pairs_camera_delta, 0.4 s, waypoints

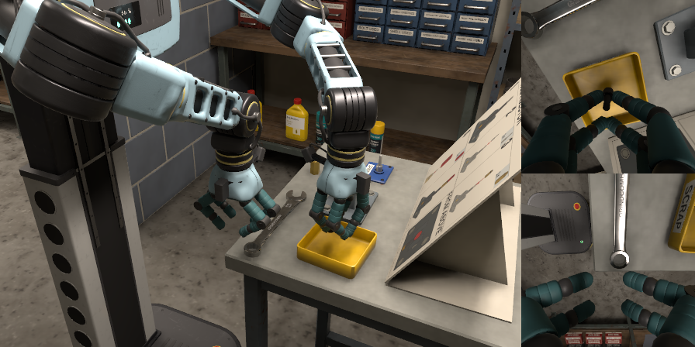R -40 98 857, 1 86 51, 89 22 -40, 29, tips 19 -23 109, 19 23 109, -19 23 109, -19 -23 109. L 136 93 854, 1 86 51, 76 -33 55, 7, tips 18 11 130, 19 -12 131, -19 -7 128, -19 4 128. Base. Camera 575, -1 -86 -51

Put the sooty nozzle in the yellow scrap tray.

R: position x=+0 y=+0 z=+0 rotation rx=-0.1 ry=+0.0 rz=+0.0 grip=+1 thumb thumb_x=+0 thumb_y=-1 thumb_z=+0 index index_x=+0 index_y=+1 index_z=+0 middle middle_x=+0 middle_y=+1 middle_z=-1 ring ring_x=+0 ring_y=+0 ring_z=+0 | L: position x=+0 y=+28 z=+17 rotation rx=-0.1 ry=+0.0 rz=+0.0 grip=-7 thumb thumb_x=+0 thumb_y=-16 thumb_z=-8 index index_x=+0 index_y=+27 index_z=-14 middle middle_x=+0 middle_y=+17 middle_z=-10 ring ring_x=+0 ring_y=-17 ring_z=-10 | base forward=+0 left=+0 turn_left=+0.0
